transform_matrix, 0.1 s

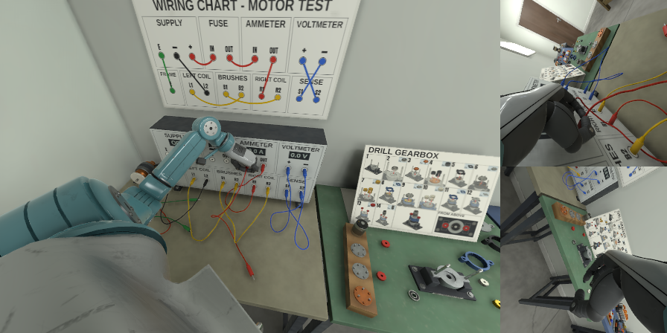R 374 -373 163, 30 -25 -92, 66 75 1, 11, tips 18 28 106, 17 66 108, 6 43 74. L 448 435 180, 33 18 -93, -48 88 0, 0, tips 21 -38 104, 19 -52 108, 7 -45 63. Base. Head 46 40. Camera 94 59 633, 54 55 -64, 72 -70 0
right matrix: -0.692 0.656 0.301 0.374 0.605 0.755 -0.254 -0.373 -0.394 0.006 -0.919 0.163; gripper: 0.011; thumb: 0.018 0.028 0.106; index: 0.017 0.066 0.108; middle: 0.006 0.043 0.074
left matrix: -0.814 -0.475 0.334 0.448 -0.440 0.880 0.180 0.435 -0.380 0.000 -0.925 0.180; gripper: 0.000; thumb: 0.021 -0.038 0.104; index: 0.019 -0.052 0.108; middle: 0.007 -0.045 0.063
base: 0.000 0.000 0.000
head: 0.798 0.701

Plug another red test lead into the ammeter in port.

right matrix: -0.693 0.656 0.299 0.376 0.604 0.755 -0.256 -0.371 -0.393 0.003 -0.920 0.163; thumb: 0.018 0.028 0.107; index: 0.017 0.066 0.107; middle: 0.006 0.043 0.073
left matrix: -0.812 -0.472 0.344 0.459 -0.434 0.882 0.184 0.445 -0.390 0.000 -0.921 0.179; thumb: 0.022 -0.062 0.088; index: 0.025 -0.028 0.088; middle: 0.007 -0.044 0.063
